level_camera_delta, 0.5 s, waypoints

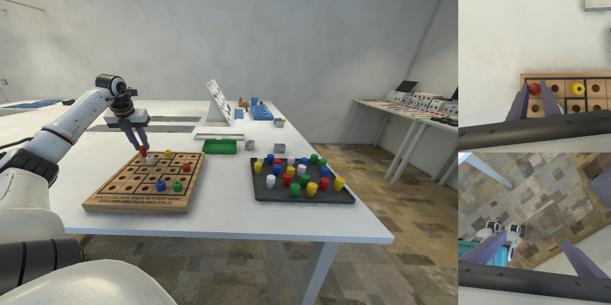R 422 100 -146, 0 100 0, 71 0 -70, 128. L -357 302 627, -3 94 34, 100 0 9, 26. Base. Head 45 28. Camera 375, 0 46 89, 100 0 0

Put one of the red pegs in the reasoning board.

R500500500 L500519500500500500492 B500500500
